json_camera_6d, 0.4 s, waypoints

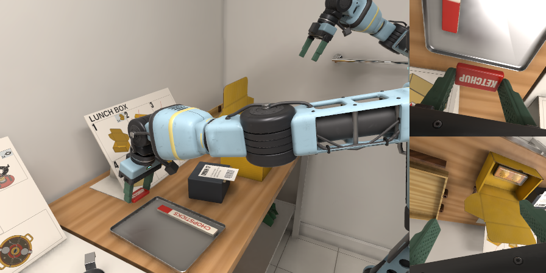R 404 -314 1112, -41 86 32, 8 38 -92, 110. L -187 154 796, -24 82 52, -57 32 -76, 59. Base. Camera 1381, -2 -92 -38
{"right": {"position": [0.404, -0.314, 1.112], "rotation": [0.909, 0.351, 0.225, 0.081, 0.381, -0.921], "gripper": 0.110}, "left": {"position": [-0.187, 0.154, 0.796], "rotation": [0.788, 0.478, -0.388, -0.567, 0.321, -0.758], "gripper": 0.059}, "base": [0.000, 0.000, 0.000]}

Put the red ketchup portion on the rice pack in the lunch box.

{"right": {"position": [0.404, -0.314, 1.112], "rotation": [0.909, 0.350, 0.224, 0.080, 0.381, -0.921], "gripper": 0.110}, "left": {"position": [-0.136, 0.106, 0.794], "rotation": [0.796, 0.469, -0.381, -0.557, 0.323, -0.765], "gripper": 0.049}, "base": [0.000, 0.000, 0.000]}
